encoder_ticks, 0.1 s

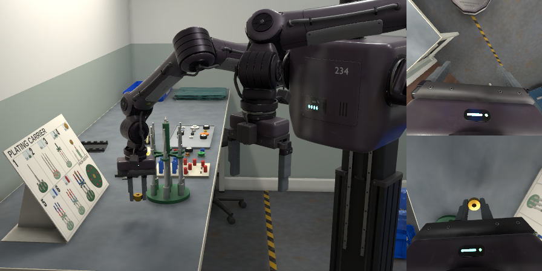R joints 106 1 126 100 52 10 -65, 395 -479 72, 0 0 -100, 82 -57 0, 26. L joints 129 17 -118 90 -75 37 159, 506 77 314, 0 0 -100, 0 100 0, 110. Torso joints 734. Base. Camera 1198 642 659, -67 -69 -28, -72 70 -1
3256,2059,3483,3183,2636,2160,1314,26,3517,2242,705,3073,1191,2468,3852,110,734,0,0,2048

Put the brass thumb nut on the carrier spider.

3311,2037,3405,3245,2697,2194,1222,1,3516,2241,705,3073,1191,2468,3852,110,734,0,0,2048
